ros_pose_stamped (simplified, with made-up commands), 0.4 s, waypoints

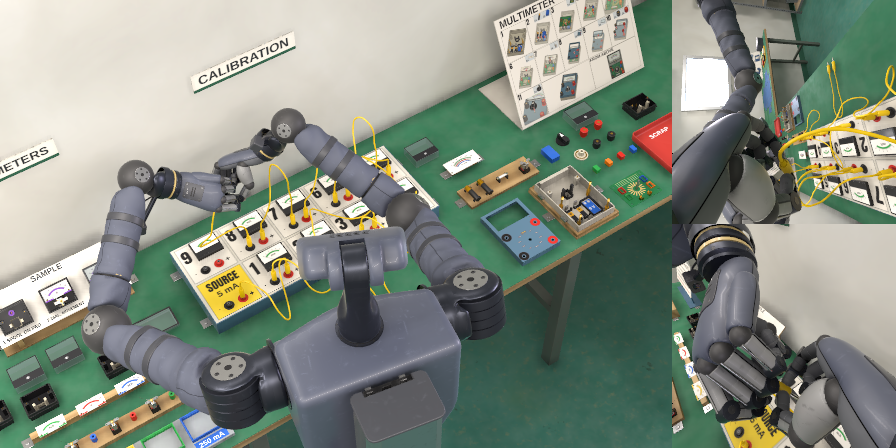R 594 99 289, -40 40 -82, 71 71 0, 0, tips 18 36 106, 19 56 107, 6 45 62, -10 43 56, -22 42 51. L 591 98 302, 44 -55 -71, 75 66 -4, 11, tips 17 -28 106, 17 -66 108, 6 -43 74, -10 -40 66, -22 -38 59. Base. Camera -811 283 1894, 60 -18 -78, -36 -93 -6
right_pose: {position: {x: 0.5940, y: 0.0986, z: 0.2888}, orientation: {x: -0.366, y: -0.882, z: -0.113, w: 0.275}}
right_gripper: {position: 0.0000}
right_thumb: {thumb_x: 0.0182, thumb_y: 0.0358, thumb_z: 0.1059}
right_index: {index_x: 0.0188, index_y: 0.0557, index_z: 0.1068}
right_middle: {middle_x: 0.0065, middle_y: 0.0447, middle_z: 0.0624}
right_ring: {ring_x: -0.0103, ring_y: 0.0429, ring_z: 0.0560}
right_little: {little_x: -0.0220, little_y: 0.0416, little_z: 0.0506}
left_pose: {position: {x: 0.5906, y: 0.0985, z: 0.3019}, orientation: {x: 0.376, y: 0.844, z: -0.174, w: 0.340}}
left_gripper: {position: 0.0113}
left_thumb: {thumb_x: 0.0172, thumb_y: -0.0281, thumb_z: 0.1062}
left_index: {index_x: 0.0174, index_y: -0.0658, index_z: 0.1082}
left_middle: {middle_x: 0.0062, middle_y: -0.0432, middle_z: 0.0739}
left_ring: {ring_x: -0.0097, ring_y: -0.0399, ring_z: 0.0660}
left_little: {little_x: -0.0216, little_y: -0.0385, little_z: 0.0591}
base: {forward: 0.0000, left: 0.0000, turn_left: 0.000}

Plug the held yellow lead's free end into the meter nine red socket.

right_pose: {position: {x: 0.5948, y: 0.0980, z: 0.2890}, orientation: {x: -0.366, y: -0.882, z: -0.114, w: 0.276}}
right_thumb: {thumb_x: 0.0203, thumb_y: 0.0536, thumb_z: 0.0971}
right_index: {index_x: 0.0239, index_y: 0.0366, index_z: 0.0889}
left_pose: {position: {x: 0.5901, y: 0.0983, z: 0.2998}, orientation: {x: 0.377, y: 0.844, z: -0.174, w: 0.340}}
left_gripper: {position: 0.0103}
left_thumb: {thumb_x: 0.0172, thumb_y: -0.0302, thumb_z: 0.1061}
left_index: {index_x: 0.0174, index_y: -0.0632, index_z: 0.1077}
left_middle: {middle_x: 0.0061, middle_y: -0.0433, middle_z: 0.0741}
left_ring: {ring_x: -0.0098, ring_y: -0.0398, ring_z: 0.0660}
left_little: {little_x: -0.0214, little_y: -0.0385, little_z: 0.0591}
